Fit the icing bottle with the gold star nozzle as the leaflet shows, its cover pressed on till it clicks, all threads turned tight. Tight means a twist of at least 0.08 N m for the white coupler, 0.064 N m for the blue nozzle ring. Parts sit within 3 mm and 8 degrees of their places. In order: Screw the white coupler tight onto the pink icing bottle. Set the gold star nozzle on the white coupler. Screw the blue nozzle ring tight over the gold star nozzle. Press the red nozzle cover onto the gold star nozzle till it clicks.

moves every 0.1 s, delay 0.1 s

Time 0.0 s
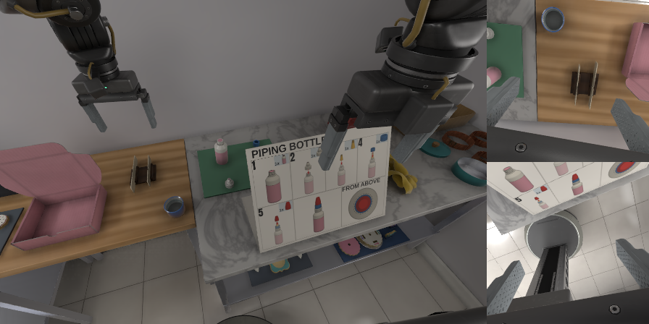C546 R545556306500600500599500513110e609488298 L429578355500600500401500487110e403498298

hold
B500500504
B500500515
B500500531
R498500500 L498500499 B500500547
L496500499 B500500560
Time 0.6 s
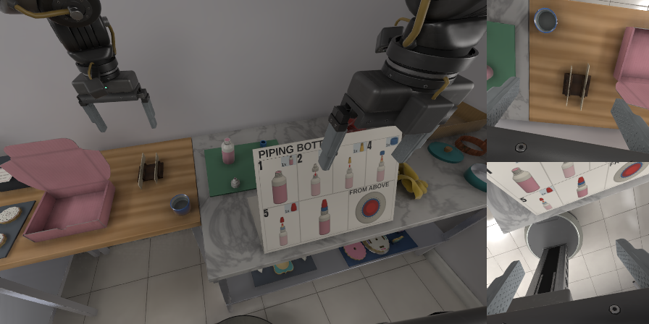C546 R545556306499600500599501513110e610488297 L429577355500600500401500487110e404498300

B500500569
R498499500 B500500573
L500500499 B500500576
B500500573
B500500569
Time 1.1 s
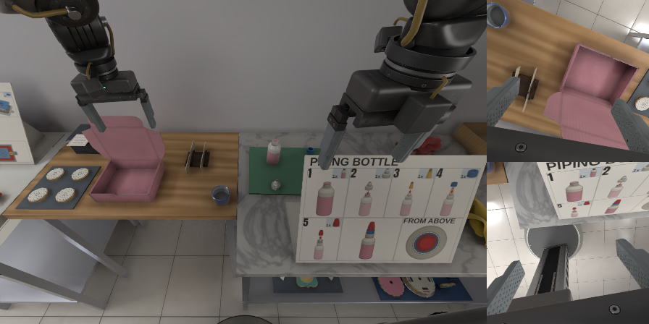C546 R545556306500600500599500513110e609488298 L428578355500600500401500486110e402498298

B500500561
B500500549
R501500499 L501499500 B500500534
L503499500 B500500518
hold
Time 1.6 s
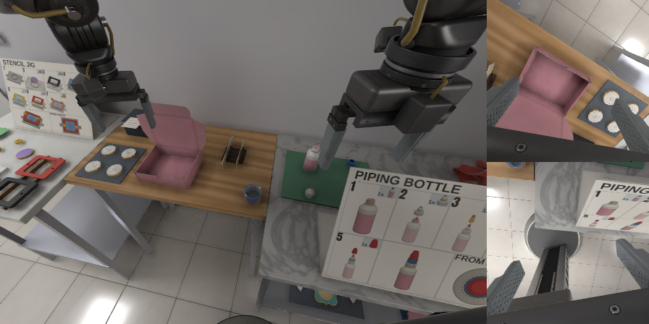C546 R545556306500600500599500513110e609488299 L428578355500600500401500487110e403498298

R503500500 L503500501
hold
R500500500 L500500500
hold
R499500499
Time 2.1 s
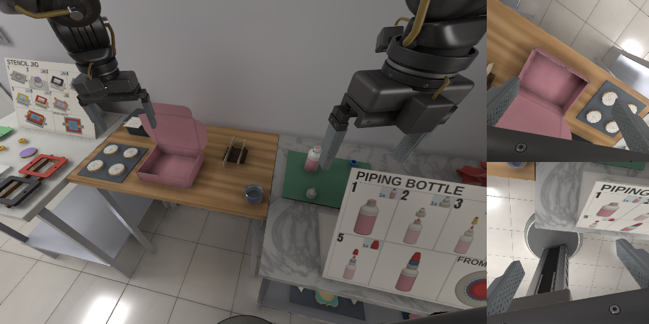C546 R545556306500600500599500513110e609488298 L429578355500600500401500487110e403498298

hold
hold
hold
hold
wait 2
L501501500500502500500
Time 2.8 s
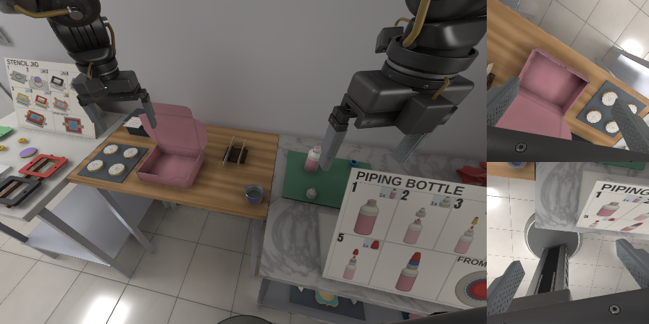C546 R545556306500600500599500513110e609488298 L429577355500600500401500487110e403498298

L503502501501505499500
L504504502501508499500
L506505503501512499500
L508507504502516498500
L510509505503520497500
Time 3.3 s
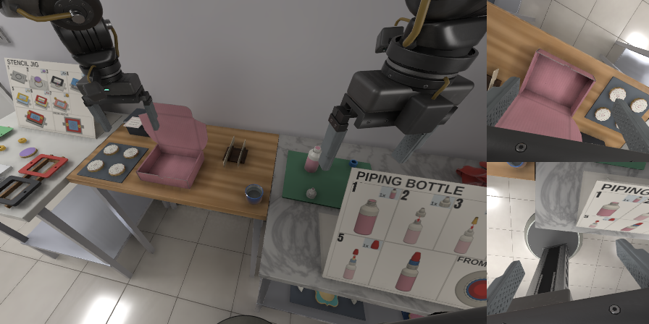C546 R545556306500600500599500513110e609488298 L431579356502600502400502502110e403499299

L512510505503523497500e494509504
L514511506504526497500e495511505
L516512507505529497500e495511505
L518513507506532496500e494511505
L521513507507535496500e493512505
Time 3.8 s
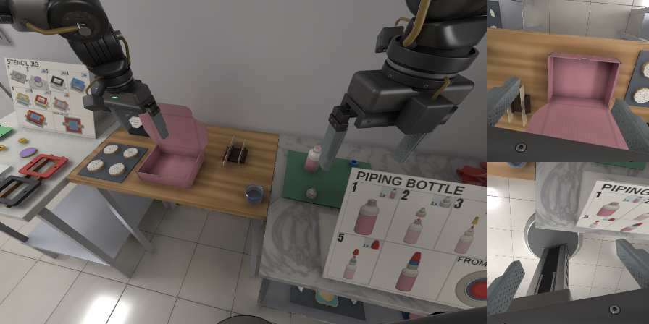C546 R545556306500600500599500513110e609488298 L438585359509599506411505545110e401503301

L524512507509537495500e493513505
L526513507511539495500e493514505
L528512507512540496500e492515505
L529512506514542496500e492516505
L531509506516543496500e492517505
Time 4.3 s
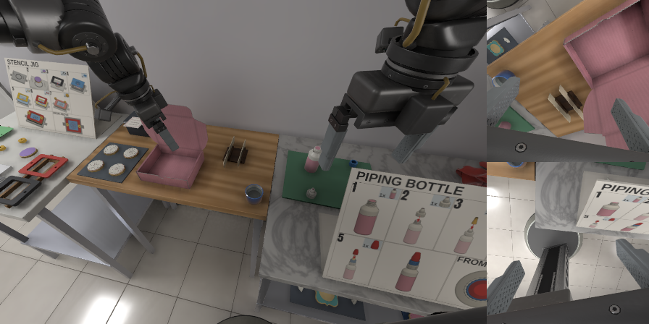C546 R545556306500600500599500513110e609488298 L450591363522597514457497590110e398510304

L532508505518544495500e491517504
L534506504520543495500e491518505
L535505503522544496500e490519504
L535502503524543496500e492519504
L534499502526542497500e491519503
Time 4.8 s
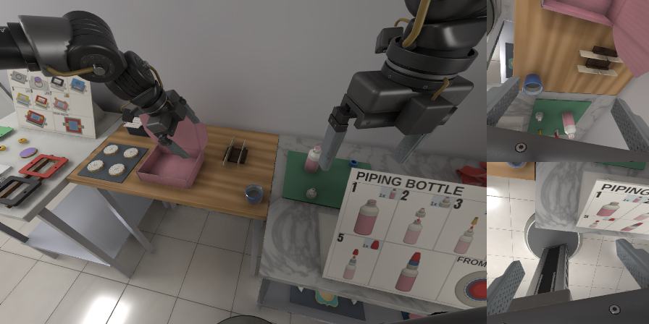C546 R545556306500600500599500513110e609488298 L466594365542588522525466591110e394519306

L534496502528540497500e491520503
L534494500530538497500e491521503
L532492500531536497500e490521502
L530490499533535498500e491520502
L528489499533532498500e492520502
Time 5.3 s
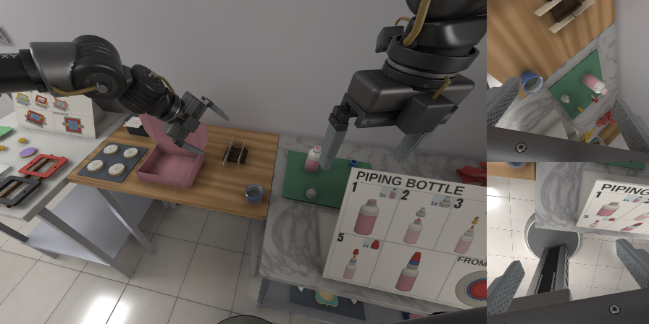C546 R545556306500600500599500513110e609488298 L481591366559575529563434542110e391526307

L527488498534530499500e493522502
L524488497533526499500e493521501
L522488496534524500500e494521501
L520488495533522500500e493520500
L518489494531520500500e496520501
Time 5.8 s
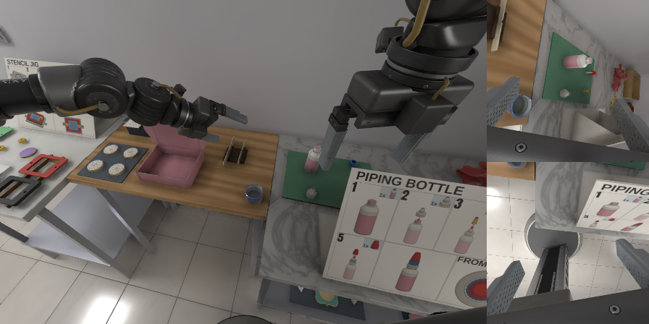C546 R545556306500600500599500513110e609488298 L493586364574557535566431472110e388535308

L516490494530518501500e495518500
L514490494529515501500e496518500
L512491494528513501500e496520500
L510492495526511501500e497519500
L509492495524510501500e498517500
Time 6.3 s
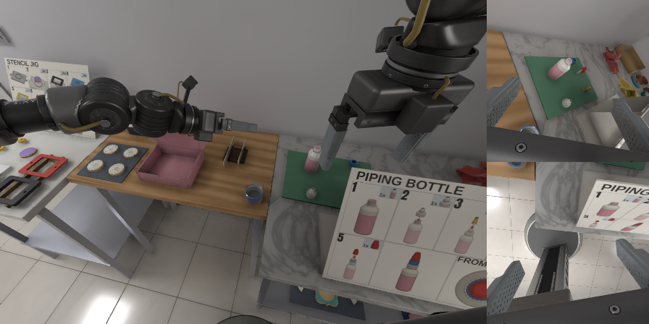C546 R545556306500600500599500513110e609488298 L500581362583541537554457427110e386544308

L508494495522508502500e499513500
L507494495520507502500e497512499
L506494496518506501500e497512499
L504495497515505501500e498512500
L503496497512503501500
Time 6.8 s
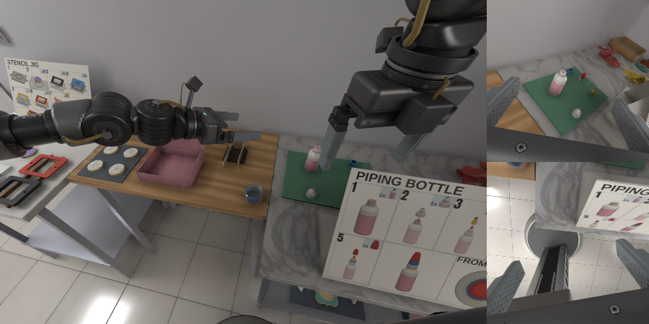C546 R545556306500600500599500513110e609488298 L503578360587530539544486411110e385551308

L502497497510502501500
L502498498508502501500
L502498499506502500500
hold
hold
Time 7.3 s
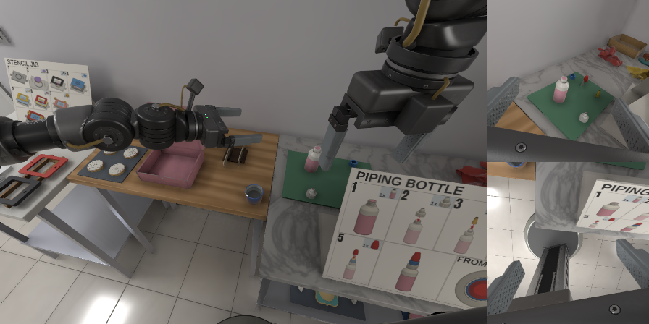C546 R545556306500600500599500513110e609488298 L504577359588526540541500409110e384554308

hold
R503506510500501500460e501499498 L506508502500500500460
R506513523500504500460e500498497 L513518506500500500460
R510522538500511500460e499498498 L523530510500500500460
R512527548500519500460e496500504 L528537514
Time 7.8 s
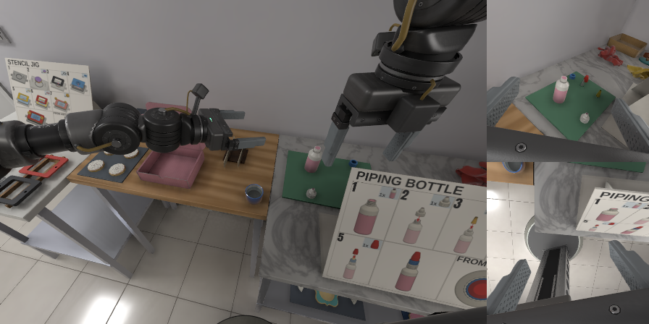C546 R547560313500600500600500508080e609487298 L509582361588525540541500409096e389558311

R514531555500527500460e493504510 L532542515500500500470
R515533558501532500470e492511519 L533543515
R515534559501535500500e493519526 L531540513
R515533559501537500500e492524530 L527535512500499500500
R515534560501539500500e491526530 L522529509
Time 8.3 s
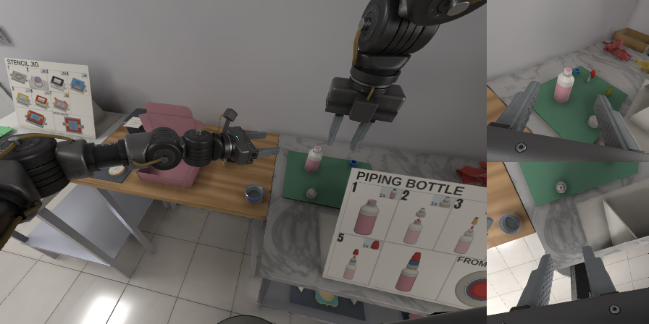C546 R553574337500600499593500464036e606491304 L522600367588525539541500409066e402569315

R515534560501540500500 L516521507
R515534559501539499500 L509511504
R514534559501538499500
R514536558501536500500
R513538555501533500500
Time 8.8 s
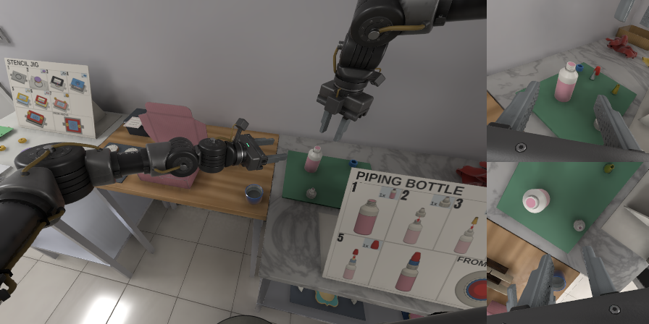C546 R560592368500600499549499413036e598507321 L528607369588526540541500409066e410576316

R512541545501528500500
R508541534501522500500
R505537521501514500500
R502529511501507500500
R500518503
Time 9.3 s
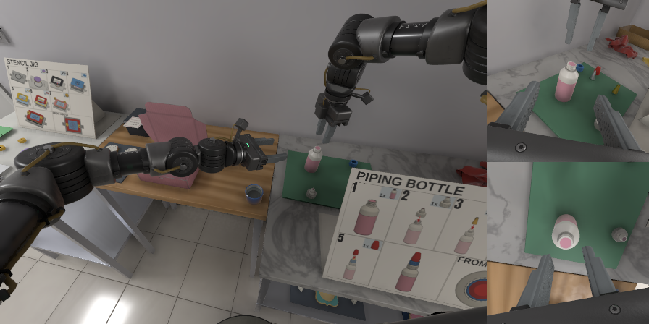C546 R564610383500600499519499402036e592521330 L528607369588526540541500409066e410575316

hold
hold
hold
hold
R499506500
R499513499
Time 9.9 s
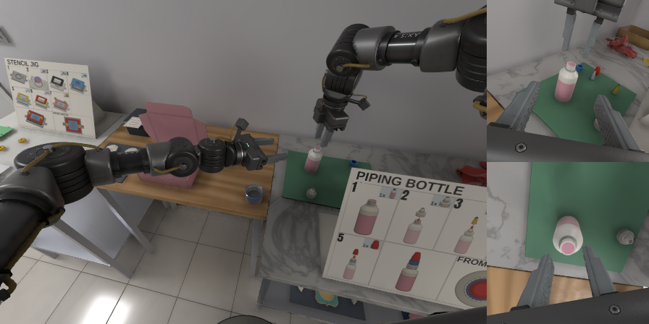C546 R564612383500600500519500402036e593523331 L528607369588526540541500409066e410575316

R499520499
R499520500
R500517500
R500512500
R500507500
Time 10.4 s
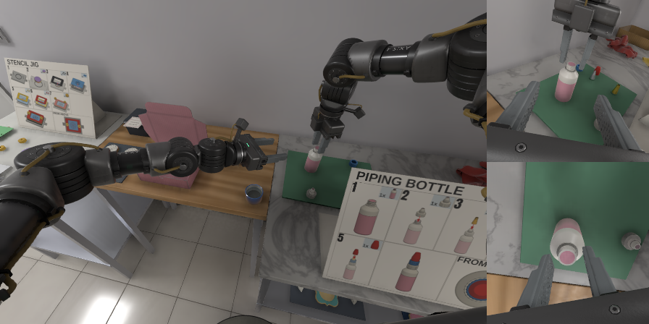C546 R564620383500600500519500402036e593528332 L528607369588526540541500409066e410575316

hold
hold
R500499499500500500482
hold
hold
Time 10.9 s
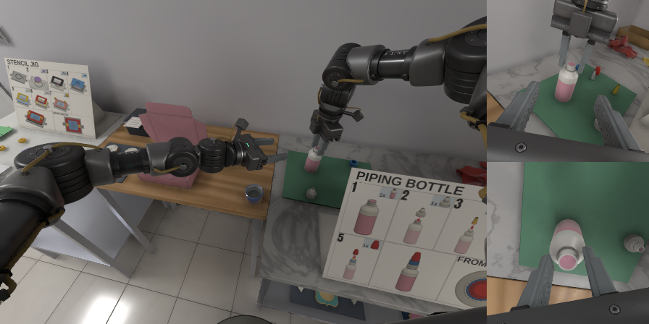C546 R564621383500600500519500402035e593528333 L528607369588526540541500409066e410575316

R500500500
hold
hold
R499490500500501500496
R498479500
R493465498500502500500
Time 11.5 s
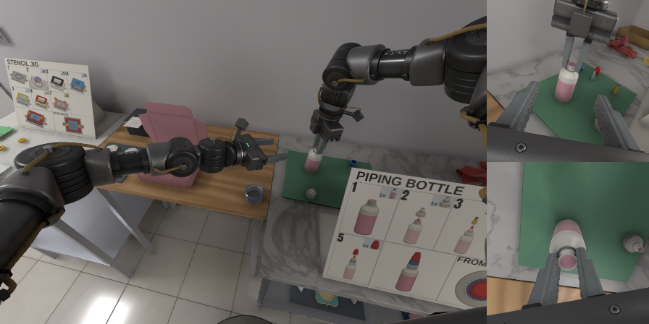C546 R564621383500600500518500402020e593528332 L528607369588526540541500409066e410575316

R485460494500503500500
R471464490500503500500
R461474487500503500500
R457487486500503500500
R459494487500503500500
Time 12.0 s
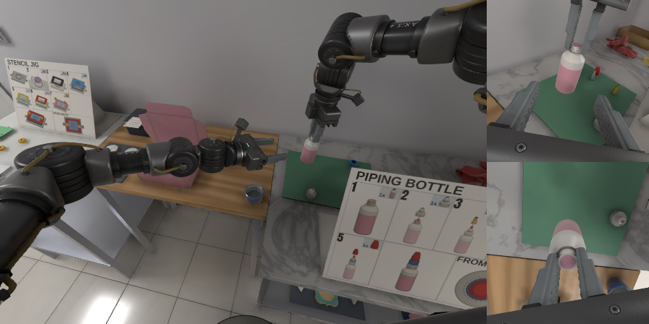C546 R552605379500600500514500401020e587518331 L528607369588526540541500409066e410575316

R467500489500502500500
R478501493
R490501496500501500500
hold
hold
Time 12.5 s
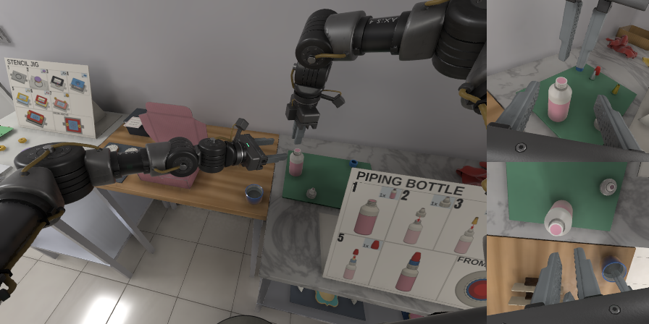C546 R541604375500600500511500401017e582518332 L528607369588526540541500409066e410575316

R506507492500503500527
R512515484500508500500
R520526475500519500500
R525532469500528500500
R527538464500536500500
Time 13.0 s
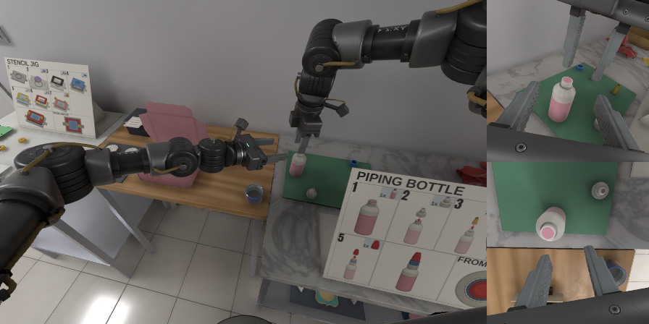C546 R546611369500600500495500400044e593523331 L528607369588526540541500409066e410575316

R527540464500540500500
R523541469500537501500
R518539476500530501500
R511534484500520500500
R506527491499512500500e503514501
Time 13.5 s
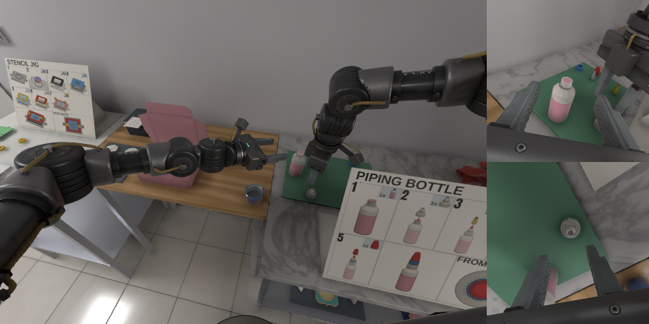C546 R557630354500600501442500419044e607537329 L528607369588526540541500409066e410575316

R502516497500505500500e500507501
R500506499500502500500
R500501499
hold
hold
